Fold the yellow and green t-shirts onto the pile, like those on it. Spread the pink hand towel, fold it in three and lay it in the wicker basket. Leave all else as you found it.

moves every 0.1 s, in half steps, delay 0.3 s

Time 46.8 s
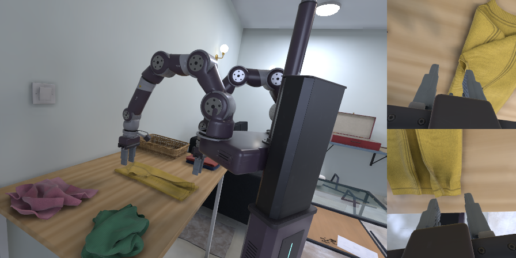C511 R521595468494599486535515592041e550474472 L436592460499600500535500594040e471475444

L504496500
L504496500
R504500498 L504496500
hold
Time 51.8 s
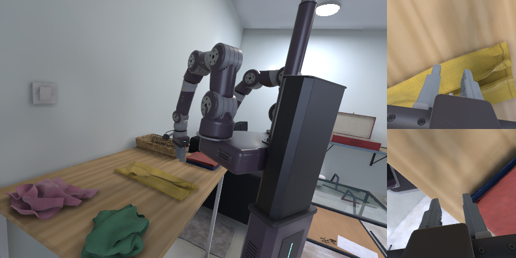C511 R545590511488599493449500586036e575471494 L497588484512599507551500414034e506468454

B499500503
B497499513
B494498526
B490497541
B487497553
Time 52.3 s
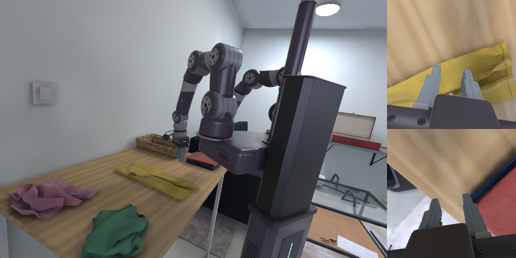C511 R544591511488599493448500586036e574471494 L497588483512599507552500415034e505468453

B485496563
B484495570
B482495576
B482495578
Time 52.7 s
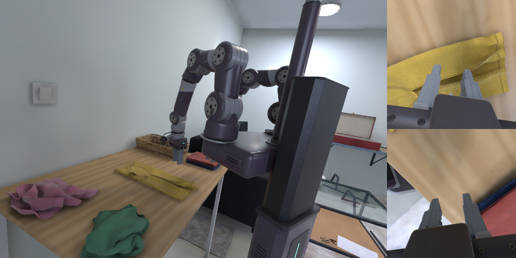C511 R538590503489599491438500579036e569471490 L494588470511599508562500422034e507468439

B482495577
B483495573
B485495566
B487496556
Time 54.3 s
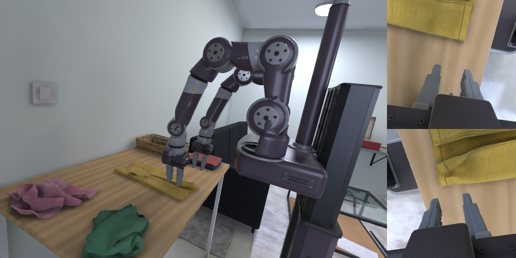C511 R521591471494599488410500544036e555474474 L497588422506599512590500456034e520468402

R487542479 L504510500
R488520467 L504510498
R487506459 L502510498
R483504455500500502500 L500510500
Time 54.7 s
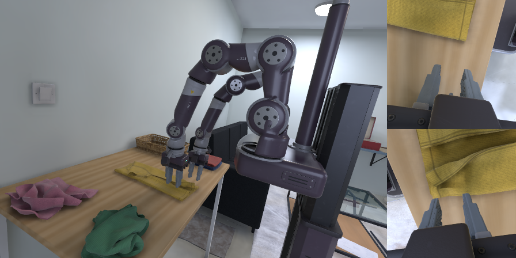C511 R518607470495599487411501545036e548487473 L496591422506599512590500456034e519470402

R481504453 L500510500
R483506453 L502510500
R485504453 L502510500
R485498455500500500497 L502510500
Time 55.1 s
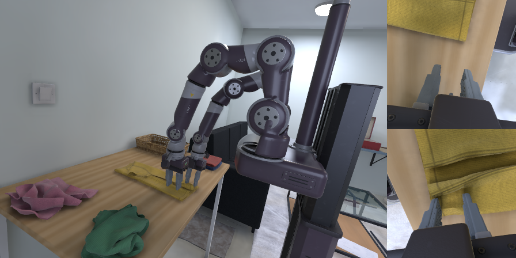C511 R514609462494599488411500545036e545488467 L496593422506599512590500455034e518472403

R490482465 L502510500
R497464480 L506510504
R515454513 L520514530
R533456544 L536518557
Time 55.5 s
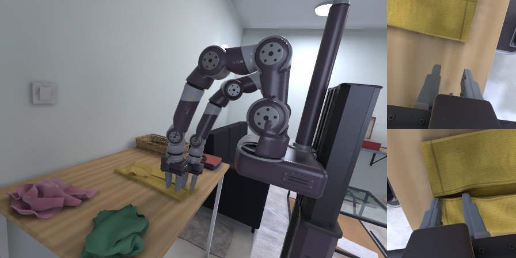C511 R511609452494599488411500545033e543488461 L496595422506599512590500455034e517474403

R542476563 L545522571
R540496563 L545520571
R525506540500500500500 L529512544
R511504515 L511502517
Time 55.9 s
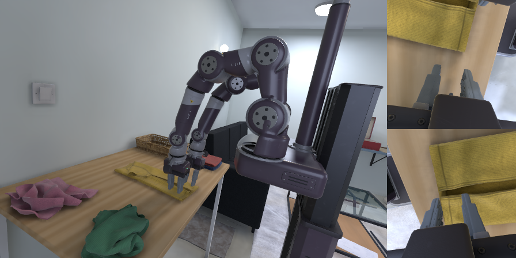C511 R514601456494599488411500545033e549481465 L501599429506599512590500455034e519478410

L502498500
hold
R502498500
hold
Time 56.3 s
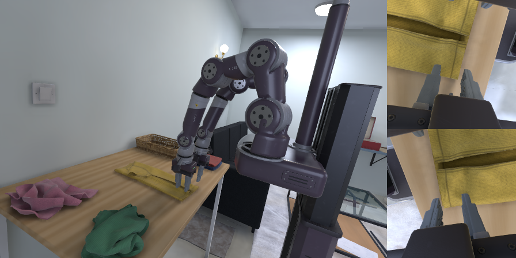C511 R519602463493599487411500545033e551481469 L505602437506599512590500456034e521479414

R500498502
R500498502
hold
hold
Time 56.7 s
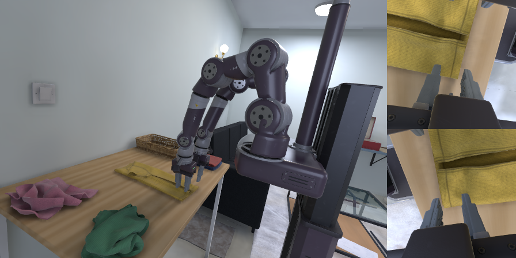C511 R519602463494599488411500545033e550481469 L505602437506599512590500456034e521479414

R500522500 L502520504
R498542498 L502542506
R498544498 L502546504
R500534500 L502534500
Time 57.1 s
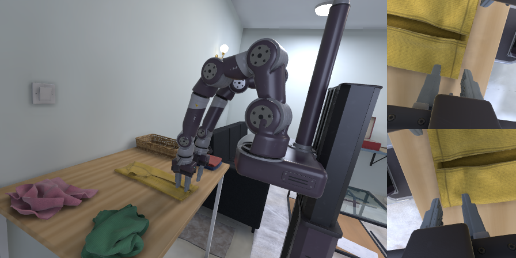C511 R518602463494599488411500545033e550482469 L505602437506599512590500456034e521481415

R502524500 L502522500
R502516498 L502516498
L502508500
R502504500
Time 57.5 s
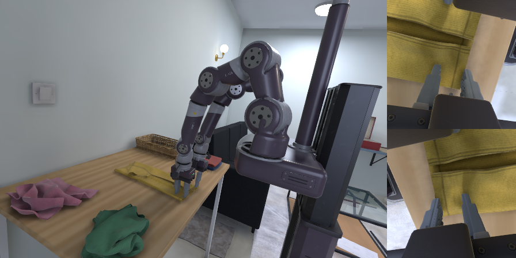C511 R518611463494599488411500545033e548490469 L505611438507599512590499455034e520488416

R502504500
hold
R502504500500500500495 L502502500500500500495
hold
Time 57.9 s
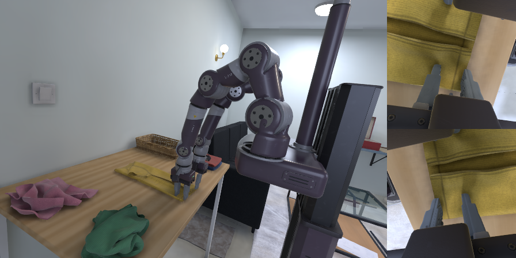C511 R518612463494599488411500545033e548490469 L505612438506599512590500455034e520489416

L500502498500500500495
R502504498500500500495
L502502500502500500495
R502504500500500500495 L502502500
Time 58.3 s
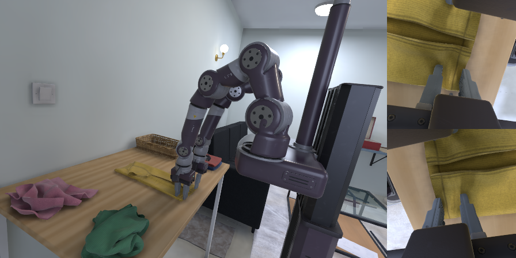C511 R518612463494599488411500545028e548490469 L505612438506599512590500455024e520489416

L502502500500500500495
R502504500500500502495
L502502500500500500495
R502504498500500500495
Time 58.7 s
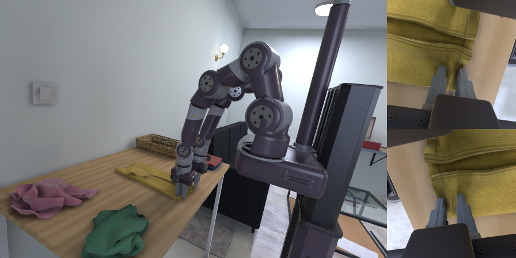C511 R518612463494599488411500545019e548490469 L505612438506599513590500456015e520489416

L502502498500500500497
R502502500500500500497
hold
R500502500498500500497
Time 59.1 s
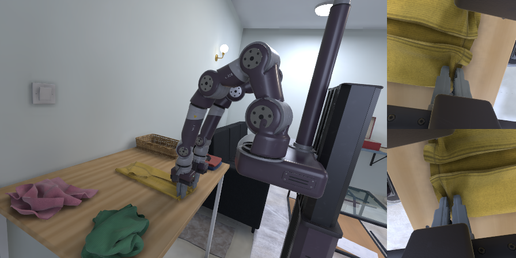C511 R518612463494599488411500545009e548490469 L505612438506599513590500456007e520489416

L502502498500500500497
R502504498500500500500
R502502498500500500504
hold
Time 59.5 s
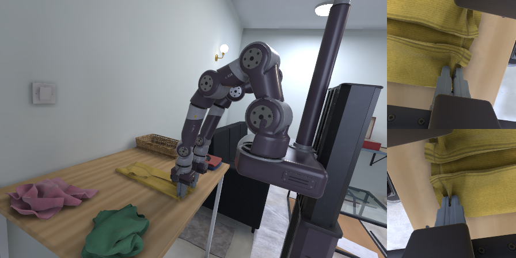C511 R518612463494599487411500545002e548490469 L505612438506599513590500456007e520489416

hold
hold
R502492500 L502496498
R502480500 L502486498
R502466498 L502470500
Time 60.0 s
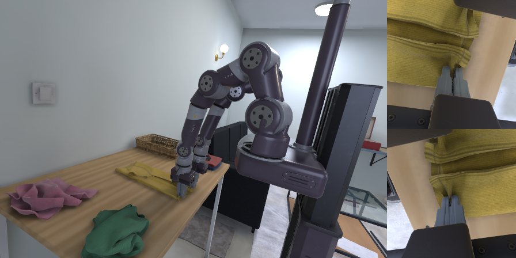C511 R518612463494599488411500545002e548490469 L505612438506599512590500456007e520489416

R502452498 L502454500
R504440498 L504440498
R506432498 L506432496
R506430496 L506428498
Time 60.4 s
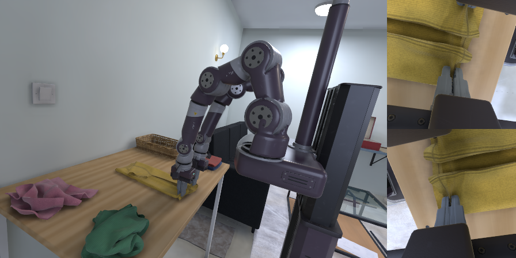C511 R518605463493599487411500545002e550484469 L505606438506599513590500456006e521484415

R504428496 L506428498
R504428498 L504428498
R502428498 L504428498
R500428500 L502428500
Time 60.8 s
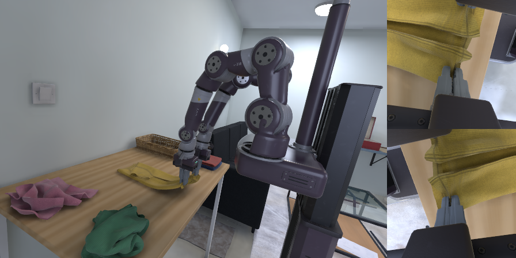C511 R519591463493599488411499545002e554472468 L506592438505599513590501456006e524471412

R498428502 L498428500
R494432504 L494432502
R492440503 L492440503
R494464502 L494464504
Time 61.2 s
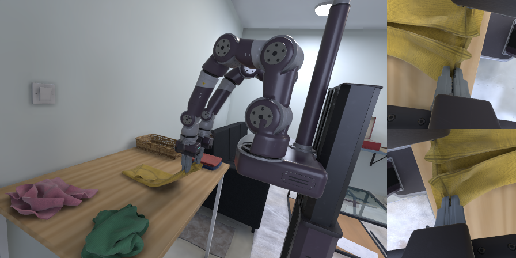C511 R518576463493599488411499545002e560461468 L506577438505599513590501456006e529459408

R498486500 L498486502
hold
hold
hold
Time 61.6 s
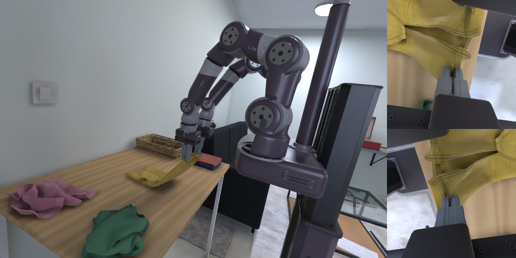C511 R517568464494599488411500545002e563456469 L505569438506599512590500456006e531454406

hold
hold
R502500496
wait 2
R502498500
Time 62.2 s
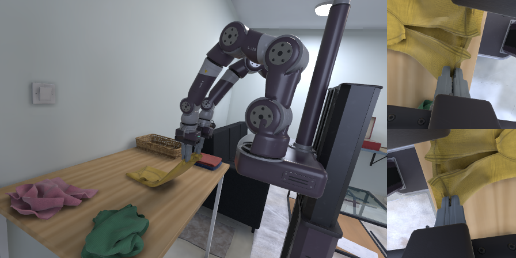C511 R517568463494599488411500545002e563456468 L505569438506599512590500456006e531454406

hold
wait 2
R523494488 L521494489
R544490477 L544490477
R560490468 L563490466
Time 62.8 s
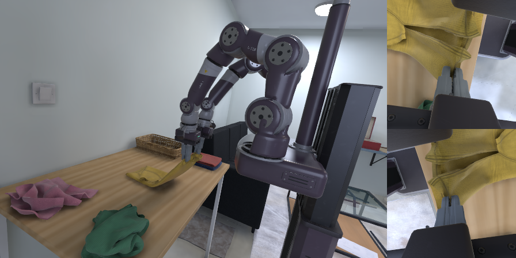C511 R517568463494599488411500545002e563456468 L505569438506599512590500456006e531454406

R564494469 L565494467
R544498479 L542498479
L517500491
hold
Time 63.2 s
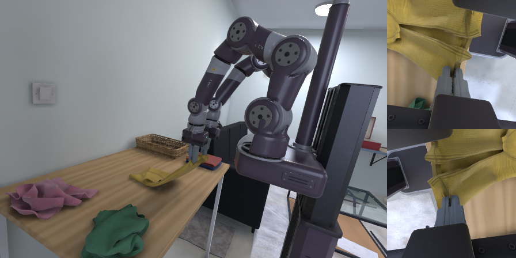C511 R528567458493599488411499545002e571453466 L515568433505599513590501456006e538451401

hold
hold
hold
hold
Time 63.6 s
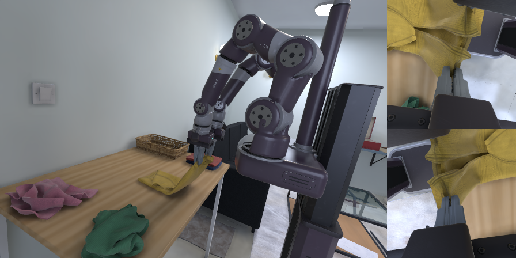C511 R529567457494599488411500545002e572452466 L517568432506599512590500456006e539450401

hold
L500500500
R494500502 L494500504
R471504514500504500500e468504506 L467502516500504500500e470504520
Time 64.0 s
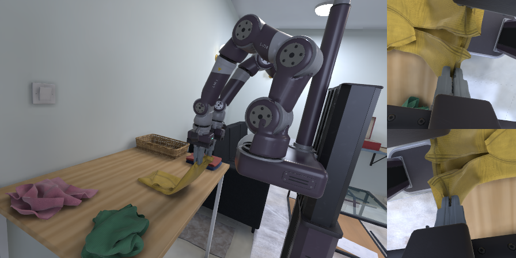C511 R530567457494599488411500545002e572452466 L517568432506599512590500456006e539450401

R444508526500506500500 L440504530500506500500e452512533
R427510535 L425508539
R425512539 L425512543
R427512541 L427512543
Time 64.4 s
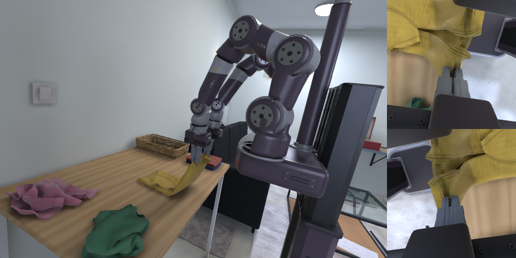C511 R524568459494599488412500547002e566453467 L511568435506599512589500454006e534451404

R429516539 L429516541
R431522537 L431522539
R431528537 L431528537
R433536535 L433534535
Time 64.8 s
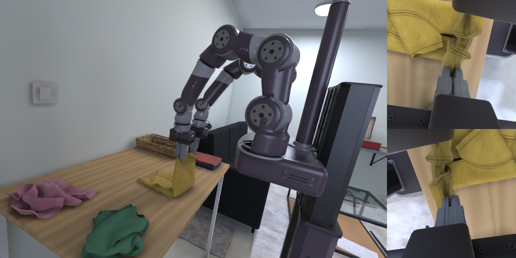C511 R508571468494599487412501547002e555460471 L495571443507599512588499453006e523458411

R437542534 L437540536
R442546532 L443548534
R446550528 L448552530
R452556527 L452556527
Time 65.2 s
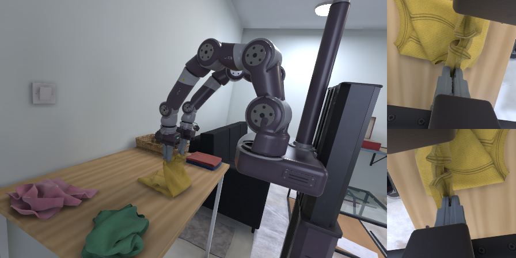C511 R494579475494599487412501547002e544470475 L481579451507599512588499453007e513469417

R456560523 L456558525
R463560519e461564515 L462560521
R469558516e465560514 L469560518e485544509
R475554512e479534507 L475556514e477564512
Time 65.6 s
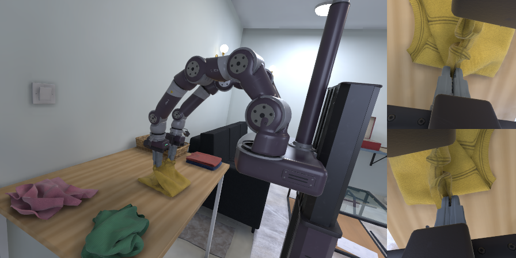C511 R483590481494599487412501547002e535484479 L470591456507599512588499453007e505483422

R481548511 L481548513
R489542507 L487542507
R492530503 L494530506
R498518500 L498516502
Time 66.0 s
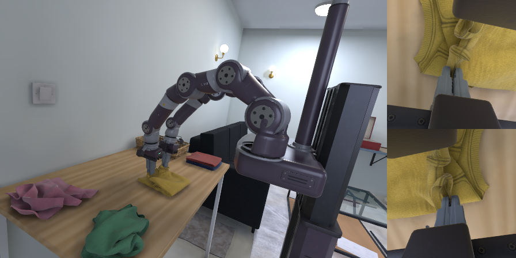C511 R478602484494599488412500547002e529495481 L465603459507599512588499453007e501496424

L502504500
hold
hold
hold
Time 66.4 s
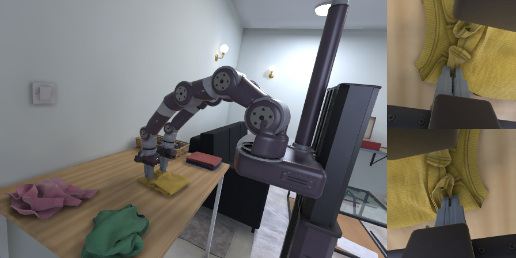C511 R476607485493599488412500547002e528500481 L463607460507599512588500453007e500500425

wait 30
R502494500500500500540 L500494500500500500540
R500492500500500500540 L500492500500500500540
R496488502500500500540 L496488502500500500540
R492484503500500500535 L494486504500500500525
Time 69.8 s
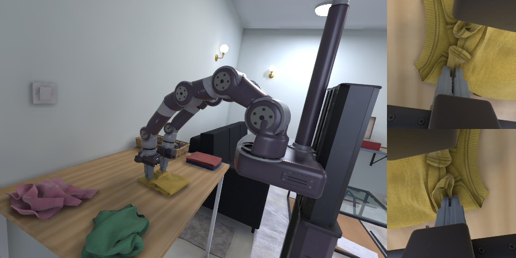C511 R476607484493599488412500547002e528499481 L463607460506599512588500453007e500500425

R492480505 L490480505
R491476507 L490474505
R494466504 L496466504
R498460500 L500462502
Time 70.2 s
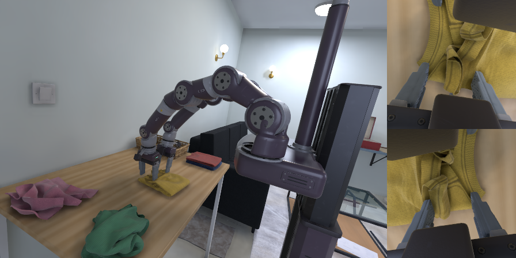C511 R475604485494599488412500547070e528498482 L462605461507599512589500454071e500499425

R502472498 L502472500
hold
Re508510499
hold
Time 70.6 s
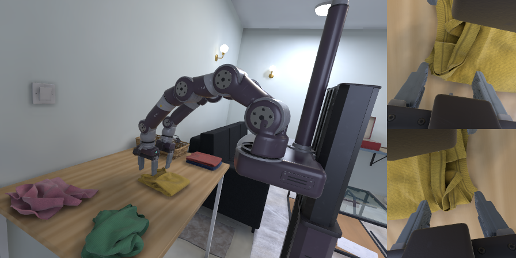C511 R474598486493599488412500547070e528494482 L461598462506599512589500454071e500494425

hold
hold
hold
hold
